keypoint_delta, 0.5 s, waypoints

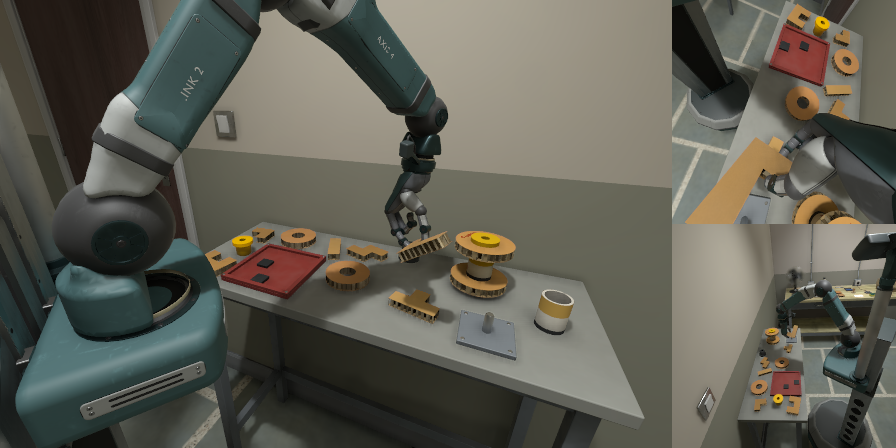R 155 272 565, 31 80 -51, -56 59 58, 18, tips 15 23 124, 15 68 125, 6 44 68. Base. Camera 439, 0 38 92, 100 1 0

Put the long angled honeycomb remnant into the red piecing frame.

R367515514523527573523502529t499506499i501494499m500500500 B500500500
